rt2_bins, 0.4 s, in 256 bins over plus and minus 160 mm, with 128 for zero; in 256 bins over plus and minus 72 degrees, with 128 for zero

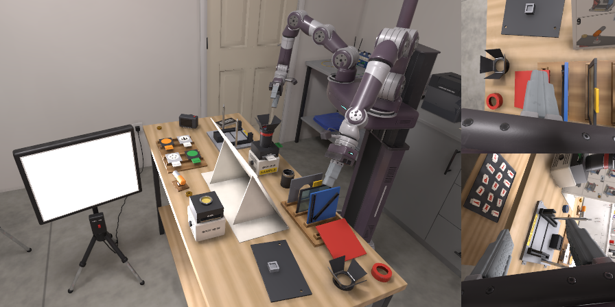R 370 -270 161, 34 76 -55, 27 48 84, 73. L 388 515 209, 41 41 -81, 9 -91 -41, 0. Base. Camera 825 1283 810, -13 -84 -53, -99 12 4

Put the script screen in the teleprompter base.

0 154 120 121 127 151 108 57 97 97 126 107 114 139 157 128 128 128
